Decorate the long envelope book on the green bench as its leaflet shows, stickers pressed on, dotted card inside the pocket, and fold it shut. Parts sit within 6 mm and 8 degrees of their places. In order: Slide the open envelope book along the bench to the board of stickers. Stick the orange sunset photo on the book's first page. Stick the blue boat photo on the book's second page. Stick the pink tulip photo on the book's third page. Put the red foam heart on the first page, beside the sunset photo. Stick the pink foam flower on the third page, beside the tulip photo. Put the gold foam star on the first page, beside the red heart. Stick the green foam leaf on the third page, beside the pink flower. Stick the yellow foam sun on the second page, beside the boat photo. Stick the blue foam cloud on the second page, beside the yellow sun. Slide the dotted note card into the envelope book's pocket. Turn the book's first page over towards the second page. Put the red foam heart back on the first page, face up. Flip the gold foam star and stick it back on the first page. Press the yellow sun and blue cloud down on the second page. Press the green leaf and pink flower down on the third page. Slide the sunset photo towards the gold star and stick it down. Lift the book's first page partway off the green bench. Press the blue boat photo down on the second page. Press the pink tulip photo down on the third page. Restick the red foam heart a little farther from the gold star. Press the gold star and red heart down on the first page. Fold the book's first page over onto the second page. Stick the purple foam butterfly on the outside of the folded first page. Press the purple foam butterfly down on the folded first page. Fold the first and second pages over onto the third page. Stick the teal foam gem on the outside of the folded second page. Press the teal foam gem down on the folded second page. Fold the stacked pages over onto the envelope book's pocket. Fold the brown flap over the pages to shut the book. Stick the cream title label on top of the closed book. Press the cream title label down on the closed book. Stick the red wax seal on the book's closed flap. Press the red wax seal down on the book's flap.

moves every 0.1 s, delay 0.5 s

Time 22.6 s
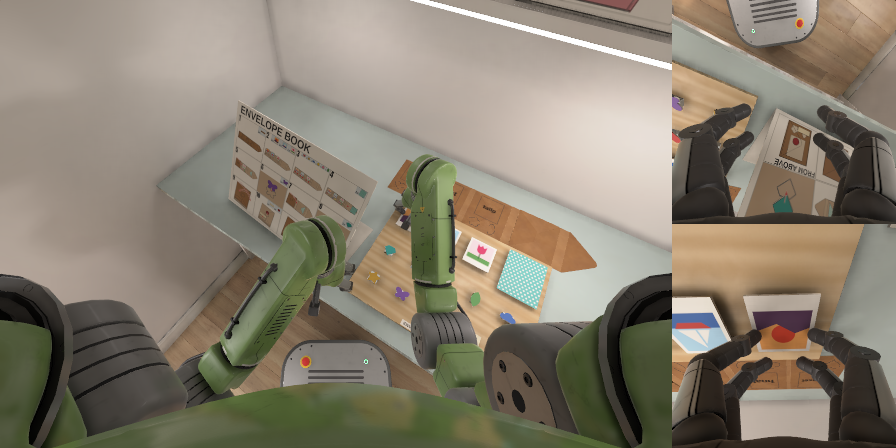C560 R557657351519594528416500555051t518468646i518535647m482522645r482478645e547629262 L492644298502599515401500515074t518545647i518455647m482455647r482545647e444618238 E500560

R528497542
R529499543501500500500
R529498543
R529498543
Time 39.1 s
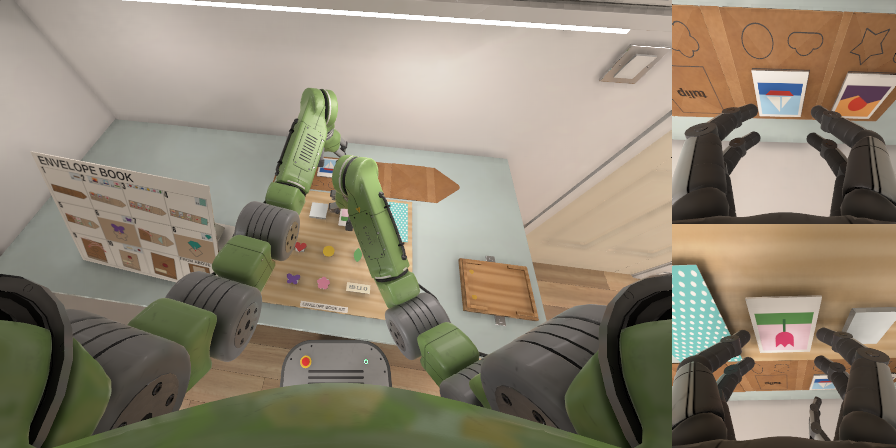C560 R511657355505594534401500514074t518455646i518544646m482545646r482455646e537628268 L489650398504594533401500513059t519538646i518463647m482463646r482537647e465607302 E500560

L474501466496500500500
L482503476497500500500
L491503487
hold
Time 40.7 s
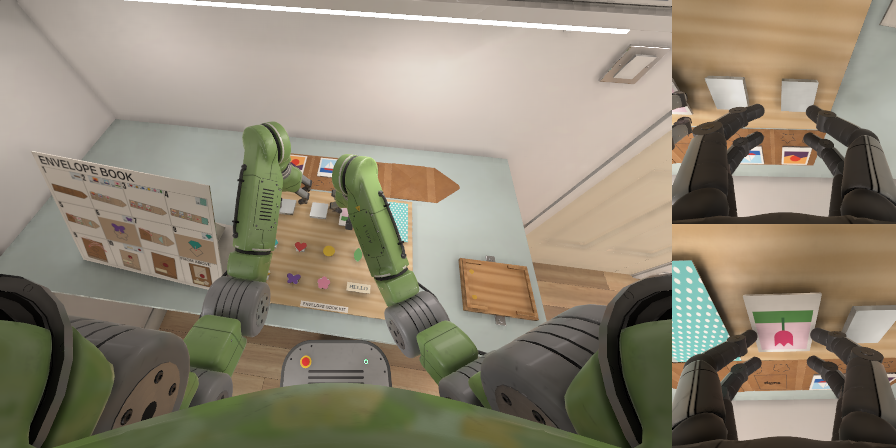C560 R511657356505594534401500514057t518464647i518537647m482534646r482465646e537628269 L467650358503597524401500513045t519531647i518471647m482468646r482532647e454620274 E500560

Rt500507499 L507513475
L504515487
L502514495t500501500
L501509499
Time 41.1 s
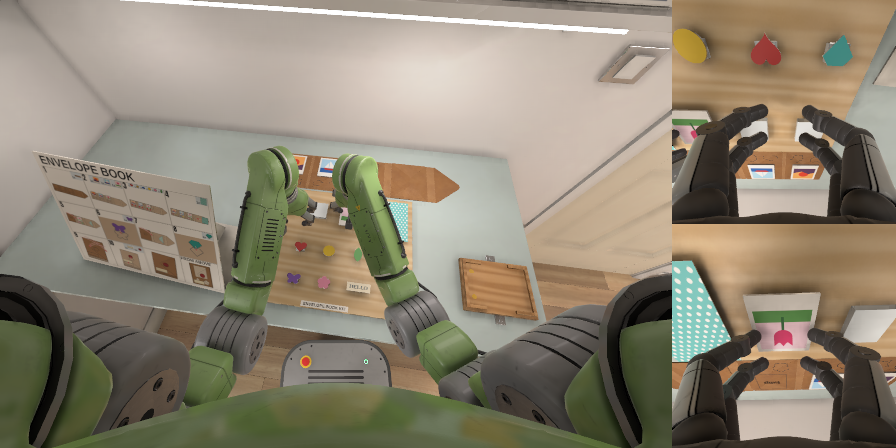C560 R511657356504594534401500514051t518468646i518534646m482526645r482475645e537628269 L472651341502598521401500514034t519526646i518476646m482474646r482525646e453622260 E500560

hold
R501500499
R501499499 L500499500
R501498500
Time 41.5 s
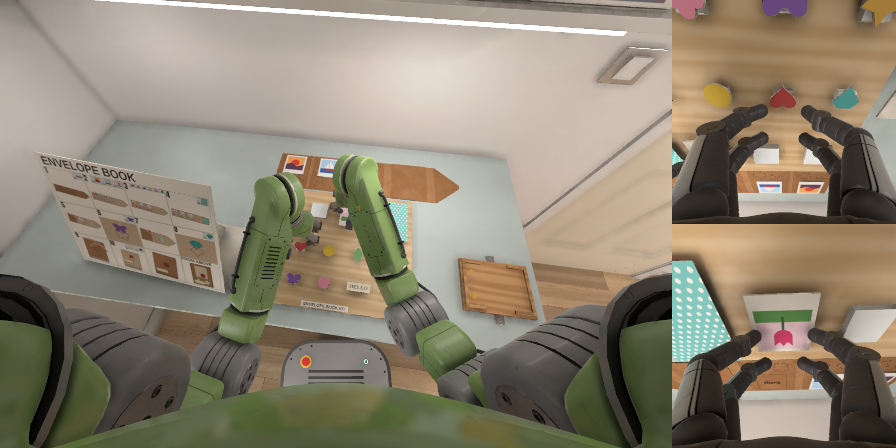C560 R511658356504594534401500514051t518468646i518535646m482523644r482477645e537629270 L474657330502598520401499514037t519526646i518474647m482473646r482527647e451625250 E500560

R501495500
R501487503
R503480509
R509484526500499500500
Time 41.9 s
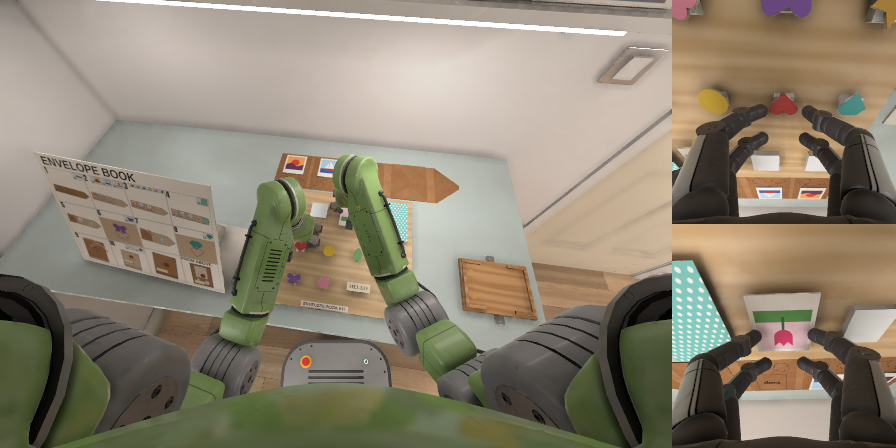C560 R511658356504594534401500514051t518468646i518535647m482523644r482477645e537629270 L475658330502598520401500514038t519527646i518474647m482473646r482527647e451626250 E500560

R514492544
R517498553
R518499554
R518499553
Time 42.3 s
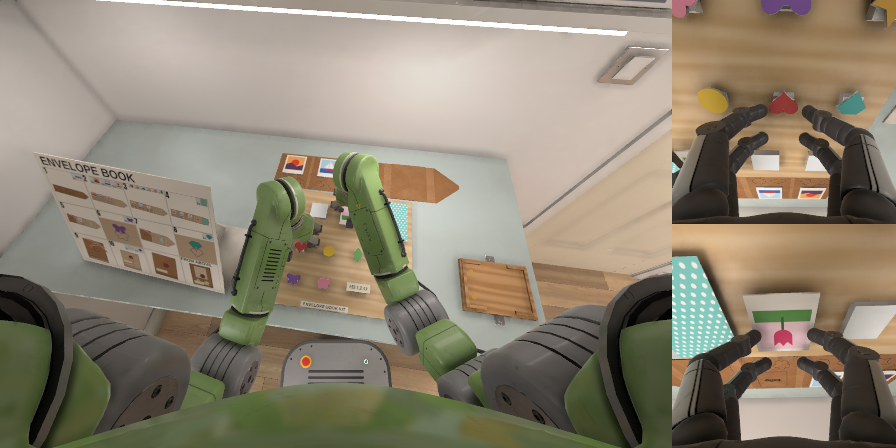C560 R512654357505594534401500514051t518467646i518534647m482523644r482477645e536627272 L475658330502598520401500514038t519527646i518474647m482473646r482527647e451625250 E500560

R518498551
R516502545
R513507536501499500500
R508514522
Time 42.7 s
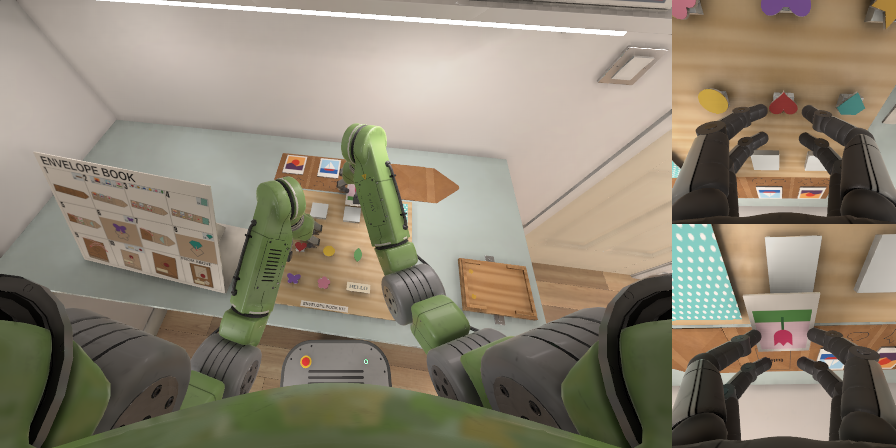C560 R517651373505594533401500513051t518467646i518534647m482523644r482477645e535622284 L475658330502598520401500514038t519527646i518474647m482473646r482527647e451625250 E500560

R504518510
R501514502
hold
hold
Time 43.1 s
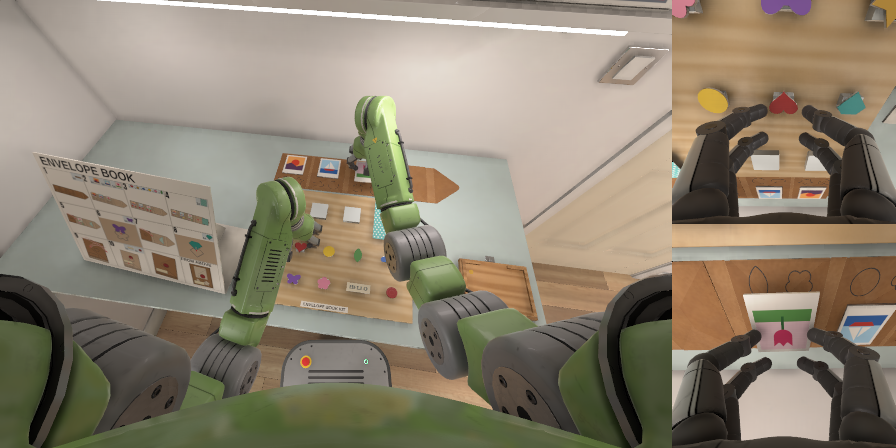C560 R524652394505594533401500513051t518467646i518534647m482523644r482477645e536613300 L475658330502598520401500514038t519527646i518474647m482473646r482527647e451625249 E500560

hold
R498504499501501500500 L501500499t500498500i500503500m500502500r500497500
R497508499 L501501499t500495500i500505500m500504500r500495500
R498509499 Li500505500m500504500r500495500
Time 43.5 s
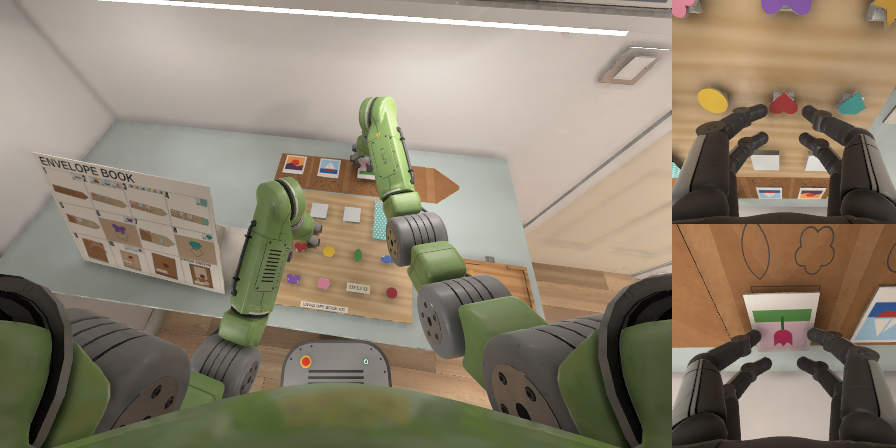C560 R526658401505594533401501512051t518467646i518534647m482523644r482477645e537611304 L475658330502598520401500514038t519527646i518474647m482473646r482527647e451625249 E500560

R499506499 Lt500495500i500505500m500504500r500495500
R500506499 Lt500495500i500505500m500504500r500495500
R500506499 Lt500495500i500505500m500504500r500495500
Lt500495500i500505500m500504500r500495500
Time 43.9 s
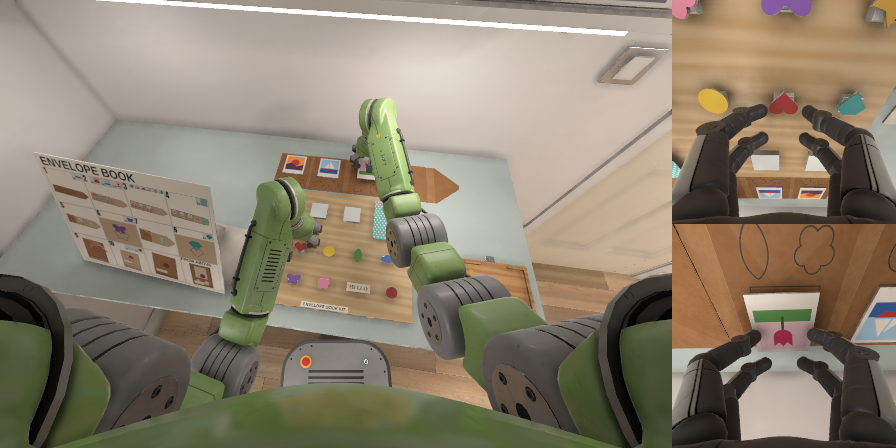C560 R526659401505594534401500513051t518467646i518534647m482523644r482477645e537611304 L475658330502598519401500514037t519527646i518474647m482474646r482526647e451625249 E500560

Lt500495500i500505500m500504500r500495500
Lt500495500i500506500m500504500r500495500
Lt499500500m500504500r500495500
L500501501i500501499m500504500r500495500
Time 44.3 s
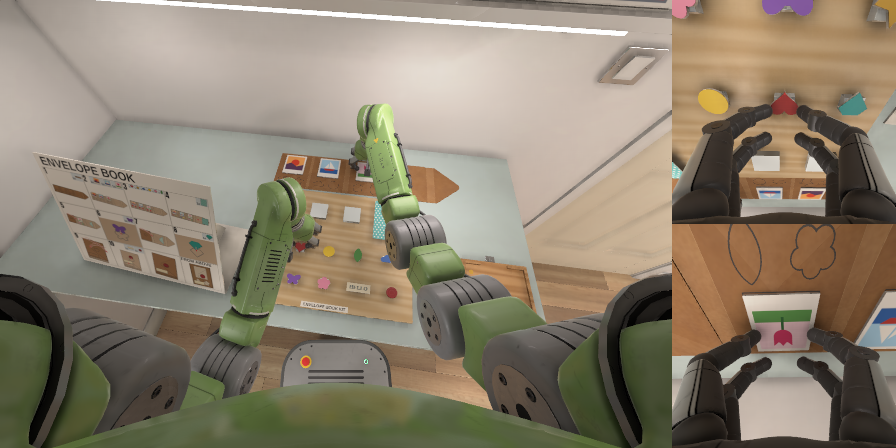C560 R525662401505594534401500513051t518467646i518534647m482523644r482477645e536612304 L475658330502598520401500514023t519519646i518480647m482479646r482520647e451626250 E500560

Lm500504501
Lt501500500i500501499m500504500
Lt501497499i500506499m500502499r500497499
L500500500t501494498i500511497m500506497r500492497
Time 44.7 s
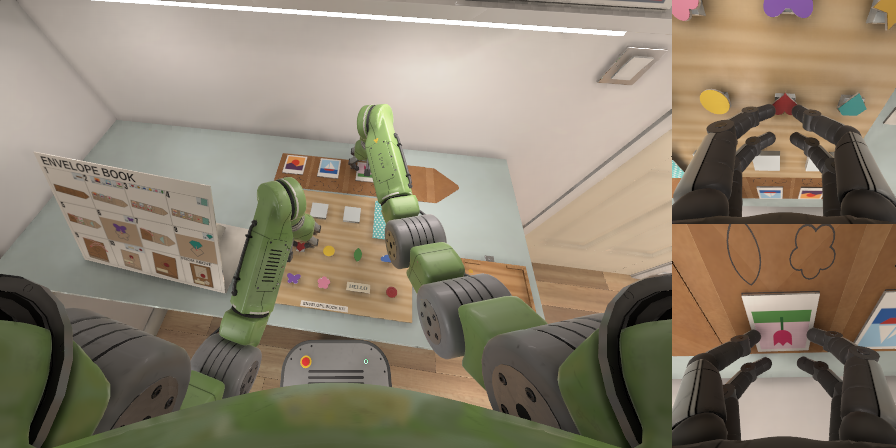C560 R525662402505594535401500513051t518467646i518534646m482523644r482477645e536612305 L475658330503598520401500514017t519516647i518482647m482483646r482515647e451626250 E500560

Lt500492497i500513495m500507496r500491495
L500499500i500513495r500493496
hold
L500498500
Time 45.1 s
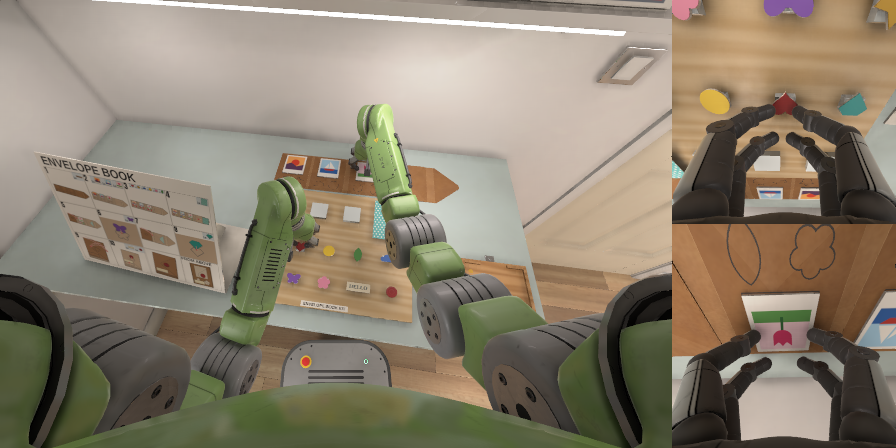C560 R525662402504594534401500513051t518467646i518534646m482523644r482477645e536612305 L475658330503598519401500514018t518516647i518482647m482487647r482510647e451626251 E500560

L500495500
L500488502
L498483506
L493486523
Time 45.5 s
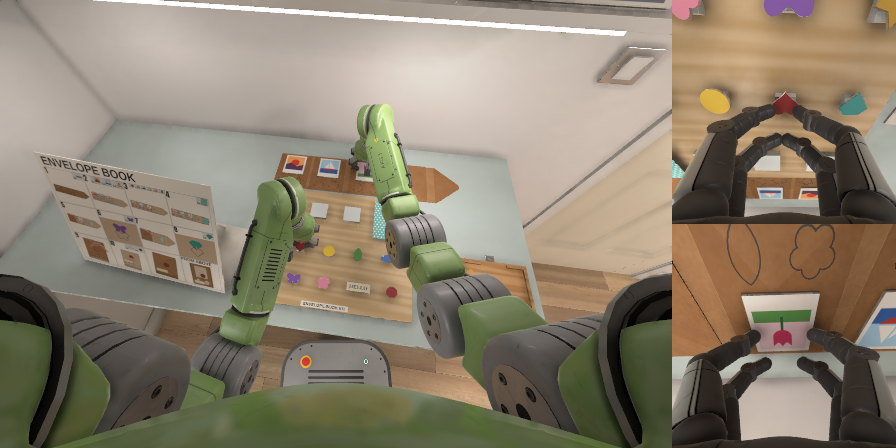C560 R525662402504594534401500513051t518467646i518533646m482523644r482477645e536612305 L475658330502598519401500514017t518516647i518483647m482492644r482504644e451626250 E500560

L488493541
L485497551
L484499552
L484499552
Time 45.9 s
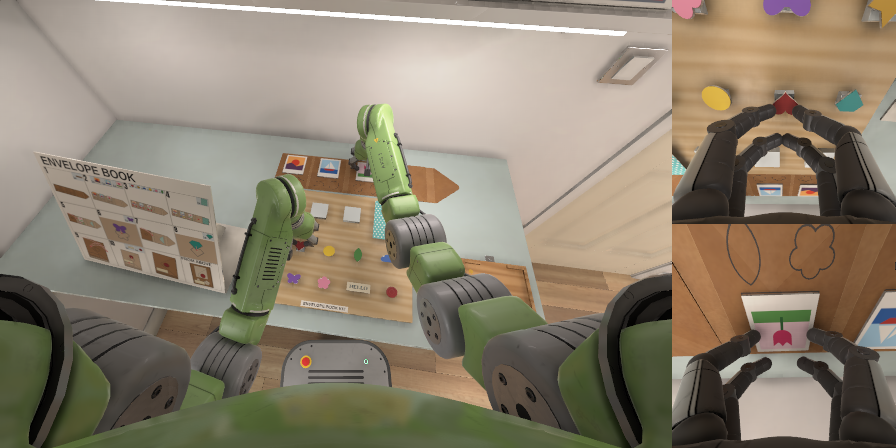C560 R525662402505594534401500513051t518467646i518533646m482523644r482477645e537612305 L475656331502598520401500514017t518516647i518483647m482492644r482505644e452625251 E500560

L484499552
L484499552
L484499552
L484499552
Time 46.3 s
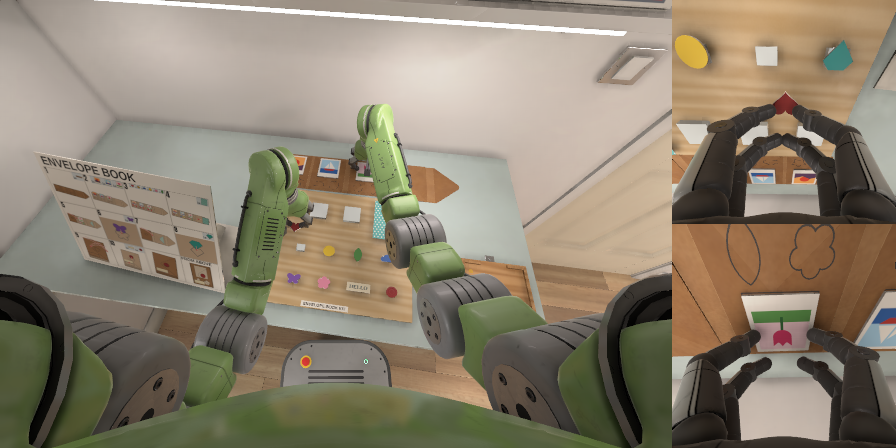C560 R525662402504594534401500513051t518467646i518533646m482523644r482477645e537612305 L470652345502598519401500514017t518516647i518483647m482492644r482505644e454621265 E500560

L485500551501499500500
L487504544
L489508535
L494515521
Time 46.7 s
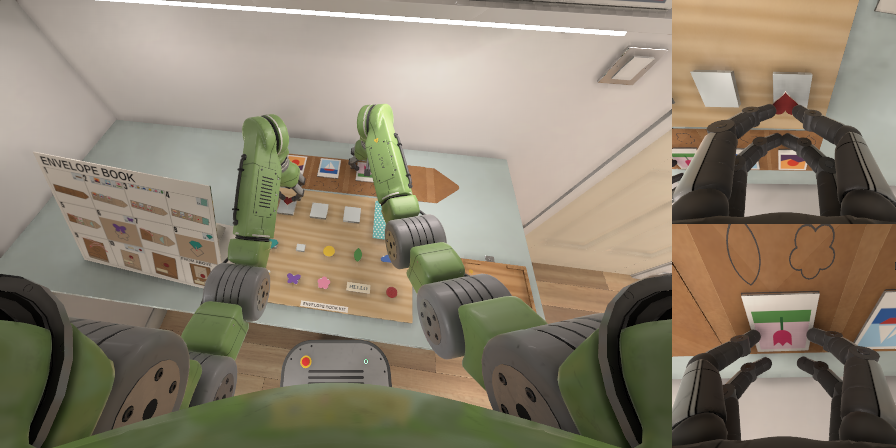C560 R525662401505594534401500513051t518467646i518533646m482523644r482477645e537612304 L463652370502598518401500514017t518516647i518483647m482492644r482505644e453615289 E500560

L498518510
L500514502
L500505500
hold
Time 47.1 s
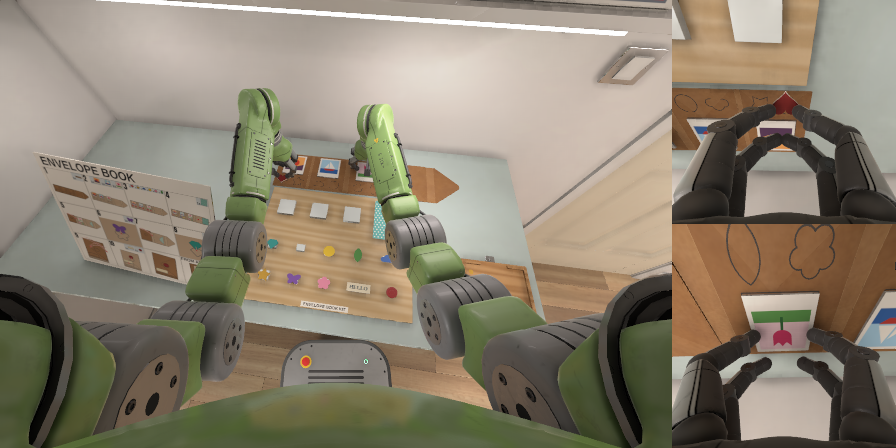C560 R525662401505594534401500513051t518467646i518533646m482523644r482477645e537612304 L457653388502598518401500513017t518516647i518483647m482492644r482505644e452608302 E500560

hold
hold
hold
L501500500
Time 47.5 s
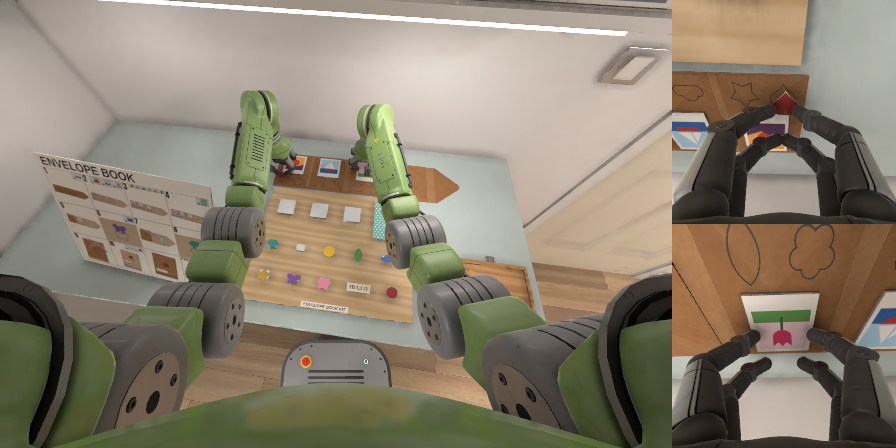C560 R525662401505594534401500513051t518466646i518533646m482523644r482477645e537612304 L455659394502598518401500513017t518516647i518483647m482492644r482505644e451607306 E500560

L502500500
hold
L501499500
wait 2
R501504498t500507499i500490499m500501501r500499500 L501504498500502500500
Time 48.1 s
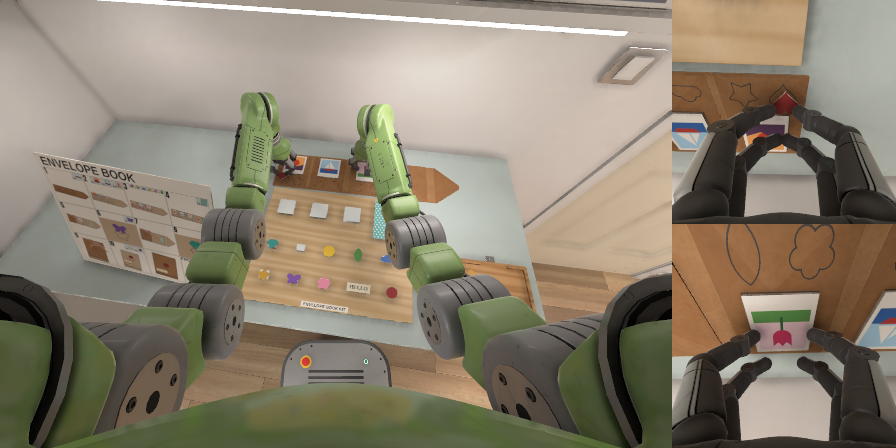C560 R525662401505594534401500513051t518466646i518533646m482523644r482477645e537612304 L455659394502598519401500513017t518516647i518483647m482492644r482505644e451607306 E500560

R501502498t500503499i500495499m500506501r500494501 L502508496
R501500498t500498500i500501500m500512502r500488502 L502509496500502500500
R501497498t500497500i500504500m500512501r500487501 L502507498
R500489498t501496500m500509501r500491501 L501506499
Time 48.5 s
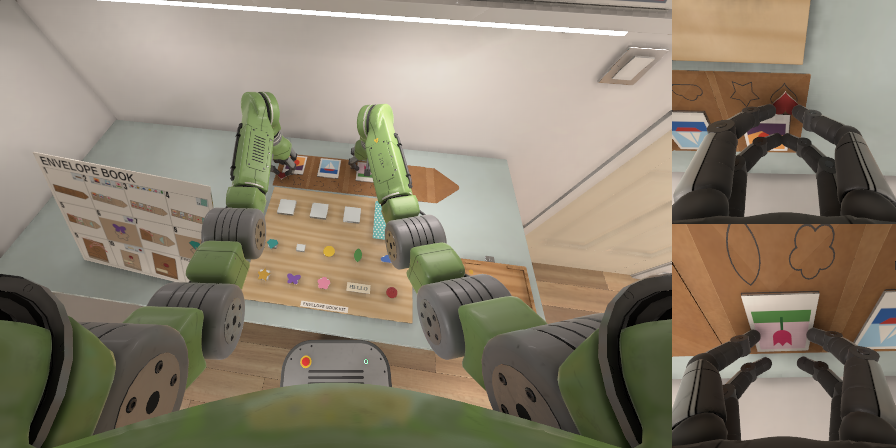C560 R525662401505594534401500513051t518466646i518533646m482523644r482477645e537612304 L455659395502598519401500513017t518516647i518483647m482492644r482505644e451607306 E500560

R499480496500500500500 L500506498
R496475487t500499500 L500506498
R491476475498500500500
R487485462
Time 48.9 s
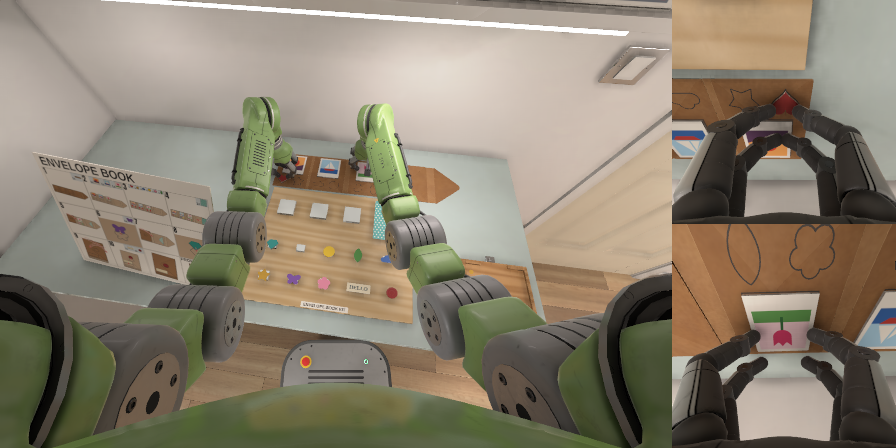C560 R525662400505594534401500513053t518465646i518534646m482533646r482467646e537612303 L456663393503598519401500516017t518516647i518483647m482492644r482505644e452609304 E500560

R484494454497501500500
R483500450497501500500
R482501450497500500500
R482502449496500500500
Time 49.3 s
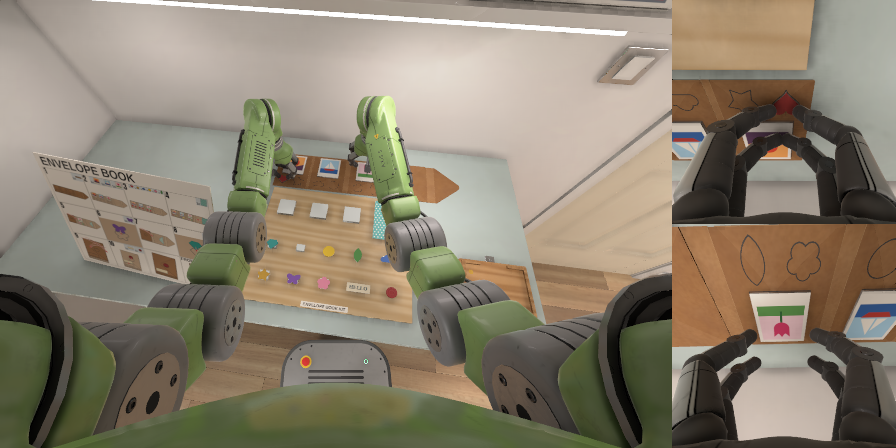C560 R523653395504594534401500513059t518463646i518537646m482537647r482463647e536613301 L456663394503598519401500516017t518517647i518484646m482492644r482505644e451609305 E500560

R482501449496500500500
R482500449
R482501449497500500500
R483501449496500500500
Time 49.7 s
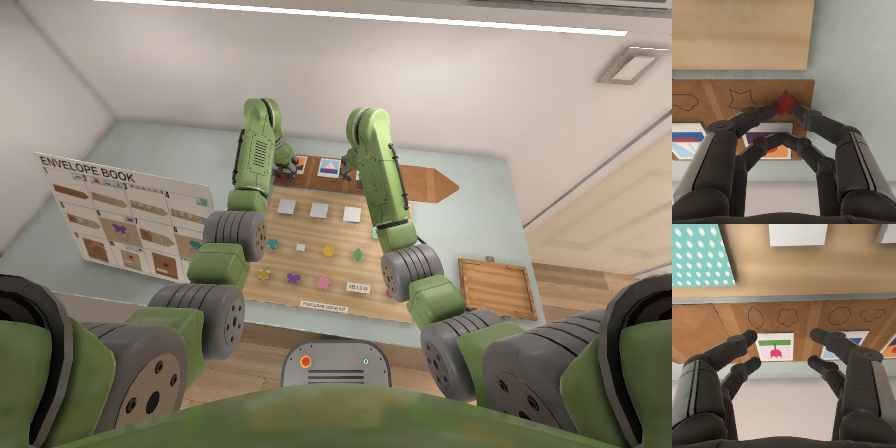C560 R517651378504595532401500514058t518463646i518537646m482537647r482463647e535619291 L456663394503598519401500516017t518517647i518484646m482492644r482505644e451608305 E500560

R483501450496500501500
R482501450496500501500
R482501449
R482501449497500500500
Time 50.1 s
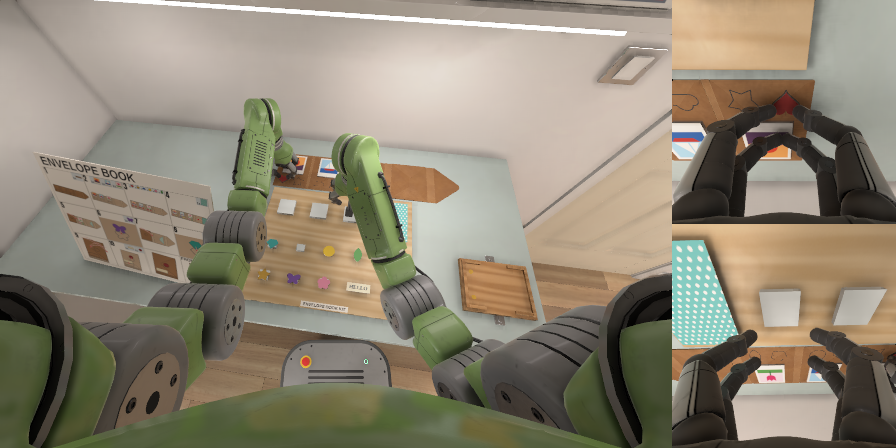C560 R510651356504596529401500514058t518463646i518537646m482537647r482463647e535624276 L456663394503598519401500516017t518517647i518484646m482492644r482505644e451608305 E500560

R483501449496500500500
R483501449496500500500
R483502451497500500500
R486506461497500500500
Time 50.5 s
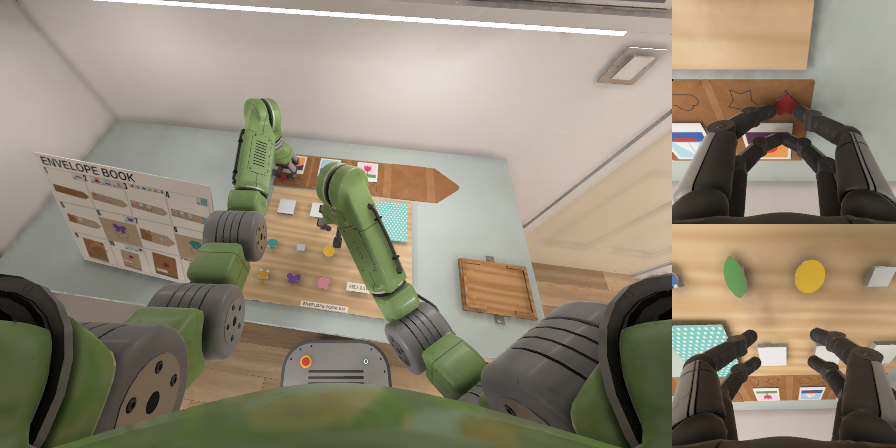C560 R501651332503597525401500513058t518463646i518537646m482537647r482463647e537627260 L456663394503598519401500516017t518517647i518484646m482492644r482505644e451608306 E500560

R491512473
R495515486
R498514495
R499509499
